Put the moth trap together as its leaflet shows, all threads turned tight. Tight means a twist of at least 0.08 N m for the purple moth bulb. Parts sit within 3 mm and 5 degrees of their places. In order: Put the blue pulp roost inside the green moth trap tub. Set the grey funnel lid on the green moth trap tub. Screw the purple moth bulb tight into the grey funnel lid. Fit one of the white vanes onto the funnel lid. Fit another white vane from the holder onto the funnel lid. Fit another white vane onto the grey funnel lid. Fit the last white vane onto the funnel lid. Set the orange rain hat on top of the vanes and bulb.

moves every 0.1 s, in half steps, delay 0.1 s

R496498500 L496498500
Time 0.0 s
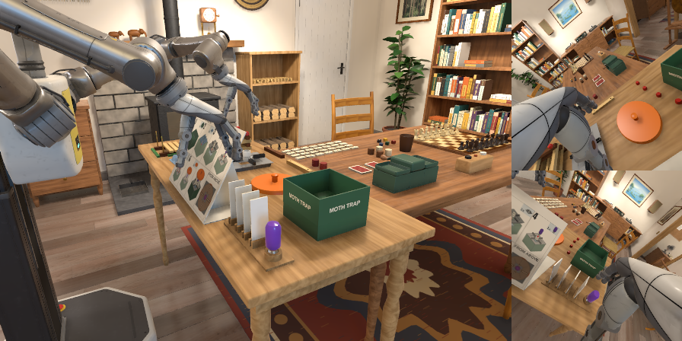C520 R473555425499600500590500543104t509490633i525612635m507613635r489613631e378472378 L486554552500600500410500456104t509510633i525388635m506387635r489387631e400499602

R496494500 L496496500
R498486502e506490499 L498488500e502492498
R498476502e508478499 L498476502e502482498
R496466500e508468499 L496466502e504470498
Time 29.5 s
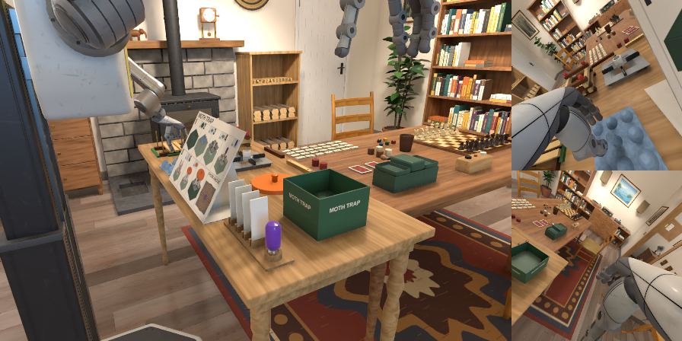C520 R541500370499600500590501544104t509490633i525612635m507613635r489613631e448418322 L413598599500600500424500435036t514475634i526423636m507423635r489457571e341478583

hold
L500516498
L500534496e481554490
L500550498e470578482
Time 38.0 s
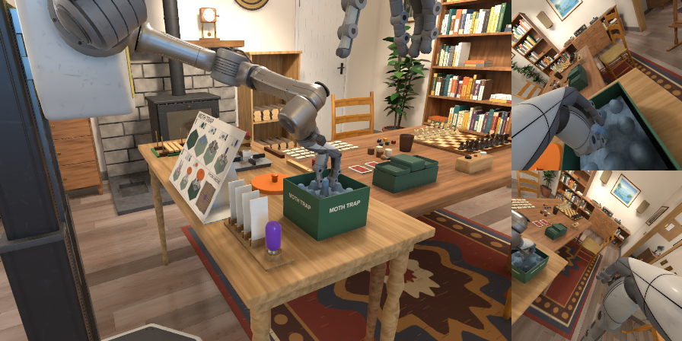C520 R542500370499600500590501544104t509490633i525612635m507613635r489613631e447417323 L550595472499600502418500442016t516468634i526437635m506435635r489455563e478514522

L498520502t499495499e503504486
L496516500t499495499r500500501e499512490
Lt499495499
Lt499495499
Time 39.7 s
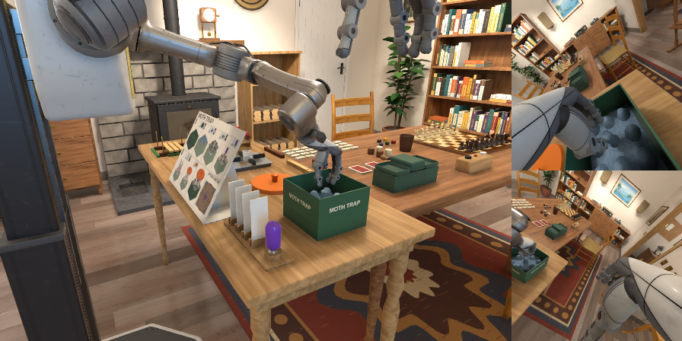C520 R542500370499600500590501544104t509490633i525612635m507613635r489613631e447417323 L550585472499600501418500442033t514475635i526427636m507426636r489456567e481505525

L496474500
L498488500
hold
hold
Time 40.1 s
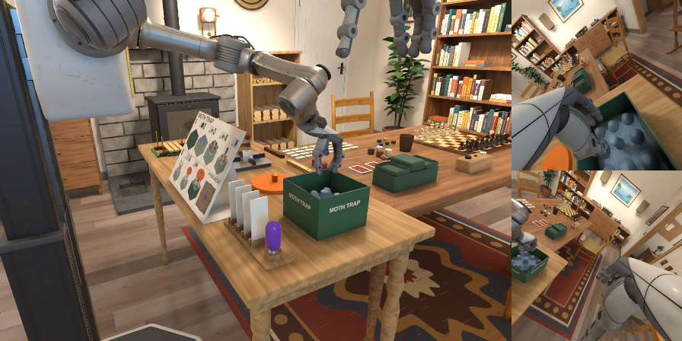C520 R542500370499600500590501544104t509490633i525612635m507613635r489613631e447418322 L550581472499600502418500442035t514475635i526424636m507424635r489457571e481503525

hold
L488492523t500502499i500498500m500498500e494506519
L476488546t499505499i500494500m500494500
L462490577500498500500t499506500i500493500m500493501
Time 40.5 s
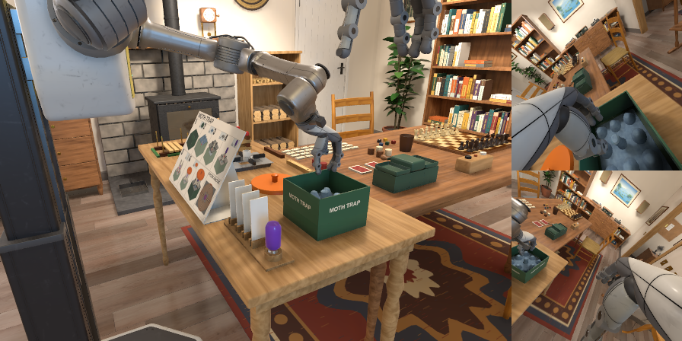C520 R542500369499600500590501544104t509490633i525612635m507613635r489613631e447417323 L548580476499600502418500442038t514477634i526422636m507422635r489457571e479503530

L452496600500496500500t499505500m500495500
L447500615500490500500
L444504617500486500500e448500595
L444506617500486500500e443498591
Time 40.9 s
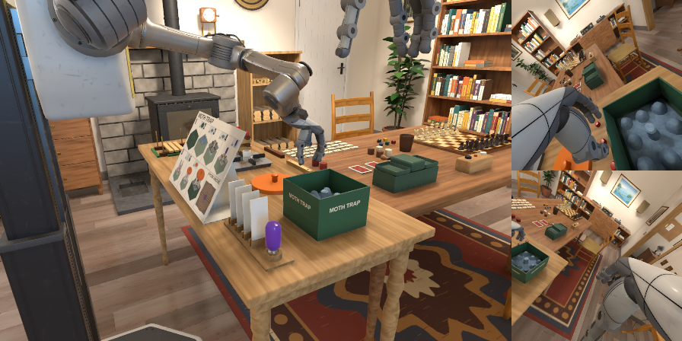C520 R542500370499600500590501544104t509490633i525612635m507613635r489613631e447417322 L538580498500600501422501438048t513482634i526417636m507417635r489457571e470501550

L446506617500490500500e439492587
L446506619500490500500e435488584
L444506619500490502500e428488580
L444508617500492502500
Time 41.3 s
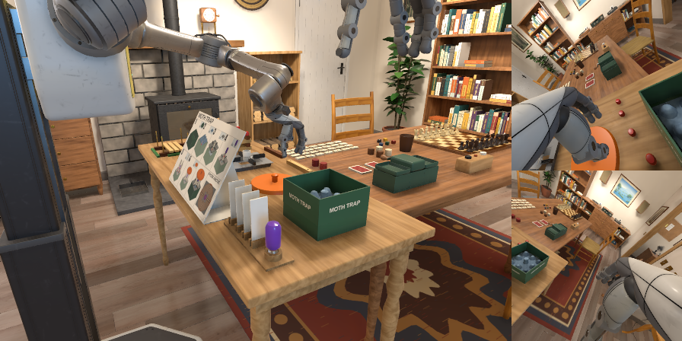C520 R542500370499600500590500544104t509490633i525612635m507613635r489613631e447418322 L527581522500600501427501432048t513482634i526417636m507417635r489457571e456499568

L446506617500492500500
L446506617500490500500
L446506617500490500500
L446506617500492500500
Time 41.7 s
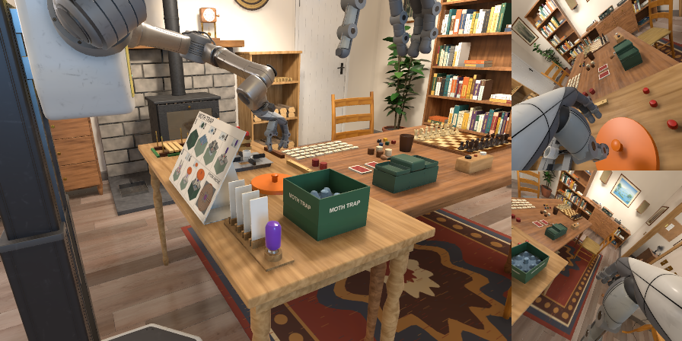C520 R542500370499600500590501544104t509490633i525612635m507613635r489613631e447417322 L517582544500600501431501428048t513482634i526417636m507417635r489457571e444496579

L444506617500492500500
L446506617500490500500
L446506617498490500500
L446506617500490500500
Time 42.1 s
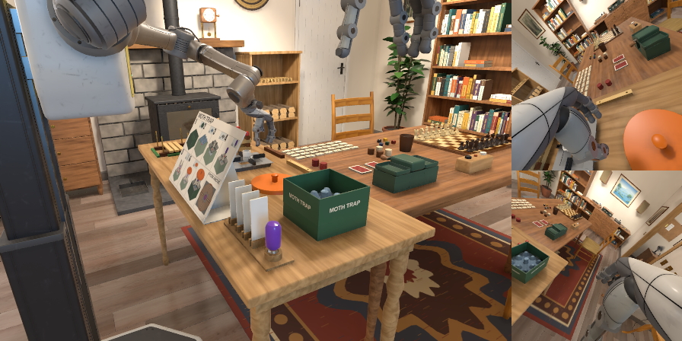C520 R542500370499600500590500544104t509490633i525612635m507613635r489613631e447418322 L506584568500600501435500424048t513482634i526417636m507417635r489457571e426492589

L444506617500490500500
L446508617500488498500
L445510615500488498500
L449516607500492500500
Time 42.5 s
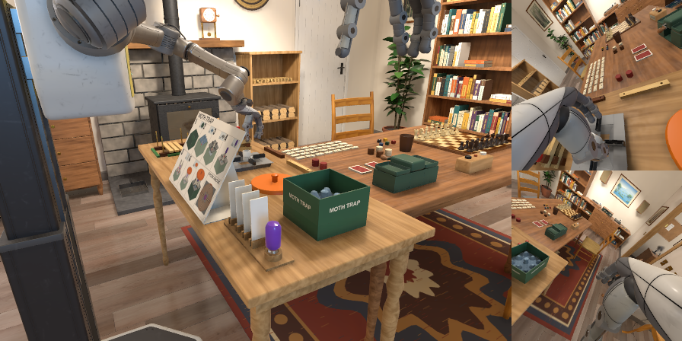C520 R542500370499600500590500544104t509490633i525612635m507613635r489613631e448418322 L493586595500600500442500418048t513482634i526417636m507417635r489457571e408487595

L456522592500496500500
L473532556
L490536521
L498526500
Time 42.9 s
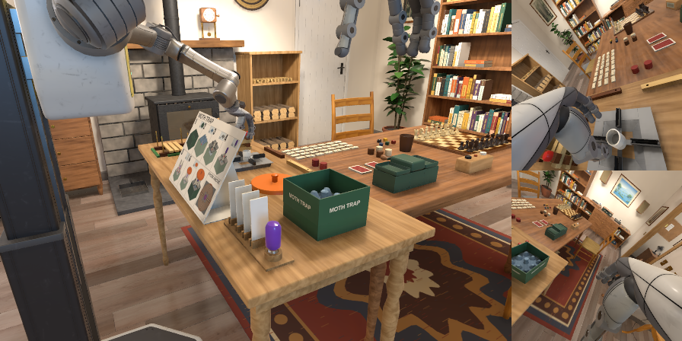C520 R541500370499600500590500544104t509490633i525612635m507613635r489613631e448417322 L487593608500600500444500417048t513482634i526417636m507417635r489457571e403489595

L500510496
hold
hold
hold
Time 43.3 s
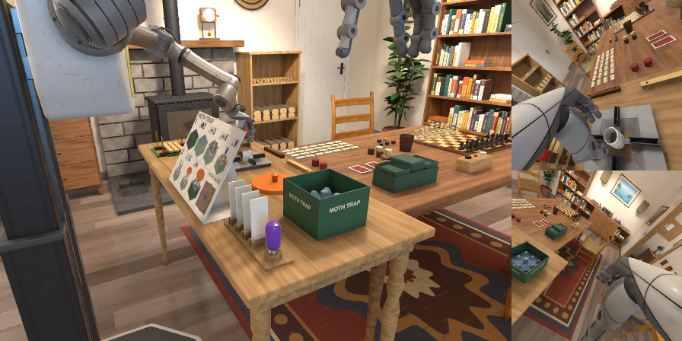C520 R542500370499600500590501544104t509490633i525612635m507613635r489613631e448417322 L487594608500600500444500417048t513482634i526417636m507417635r489457571e403490595

hold
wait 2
L500498498
L502498496
hold
